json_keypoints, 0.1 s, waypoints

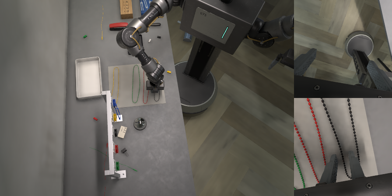R 464 -141 22, 0 0 -100, -53 85 0, 24. L 300 386 549, 0 0 -100, 0 -100 0, 110. Base. Camera 987 115 1412, -30 -18 -93, -52 85 0
{"right": {"points": [464.9, -141.8, 141.7, 476.1, -160.2, 21.6, 452.7, -122.7, 21.8]}, "left": {"points": [300.3, 385.9, 668.8, 300.2, 321.0, 548.7, 300.3, 451.0, 548.8]}, "base": [0.0, 0.0, 0.000]}

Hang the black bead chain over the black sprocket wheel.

{"right": {"points": [464.6, -142.0, 133.7, 469.8, -150.1, 13.7, 459.1, -132.9, 13.8]}, "left": {"points": [299.6, 386.5, 668.8, 299.6, 321.6, 548.8, 299.7, 451.6, 548.9]}, "base": [-0.2, 0.0, 0.001]}
